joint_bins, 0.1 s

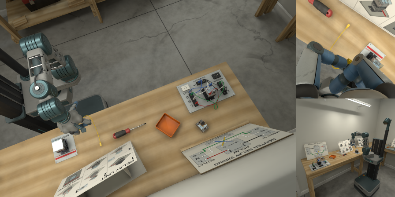R joints 3 90 5 97 -5 75 100, 226 -370 1059, 2 -6 -100, -99 12 -3, 1, tips 0 -9 133, -24 0 99, 0 12 132, -131 0 131. Torso joints 575. Base. Camera 519 -735 1996, 7 38 -92, 93 -36 -7

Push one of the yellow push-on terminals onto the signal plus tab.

130 132 120 128 110 128 140 0 128 128 128 128 128 128 128 128 128 128 128 128 128 128 128 128
